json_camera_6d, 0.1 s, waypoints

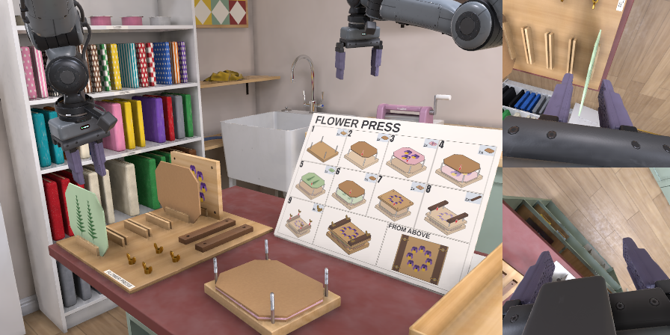R 294 -262 1267, 3 91 41, 97 -13 21, 94. L -324 10 915, 1 87 49, -71 35 -61, 36. Base. Camera 1286, -4 -97 -26
{"right": {"position": [0.294, -0.262, 1.267], "rotation": [-0.248, -0.394, 0.885, 0.968, -0.130, 0.214], "gripper": 0.094}, "left": {"position": [-0.324, 0.010, 0.915], "rotation": [0.707, 0.339, -0.620, -0.707, 0.354, -0.613], "gripper": 0.036}, "base": [0.000, 0.000, 0.000]}

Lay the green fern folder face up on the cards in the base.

{"right": {"position": [0.294, -0.261, 1.267], "rotation": [-0.248, -0.391, 0.886, 0.968, -0.132, 0.213], "gripper": 0.094}, "left": {"position": [-0.348, 0.008, 0.945], "rotation": [0.698, 0.355, -0.621, -0.712, 0.253, -0.655], "gripper": 0.036}, "base": [0.000, 0.000, 0.000]}
